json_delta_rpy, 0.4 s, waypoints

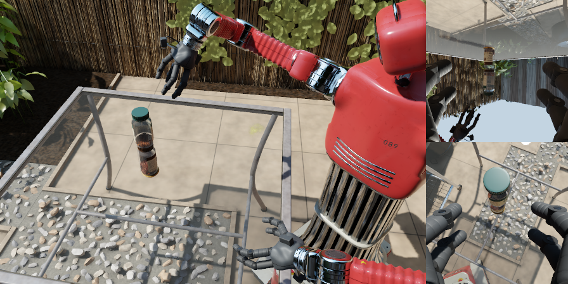R 497 -517 1064, 52 -19 -84, -34 -94 0, 79, tips 19 -47 146, 18 47 146, -18 47 146, -18 -47 146. L 553 -16 858, 13 -89 -45, 99 14 0, 103, tips 19 60 146, 18 -60 146, -18 -60 146, -18 60 146. Camera 978 339 1674, -46 -59 -66, -79 61 1

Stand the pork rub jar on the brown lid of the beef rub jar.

{"done": true}
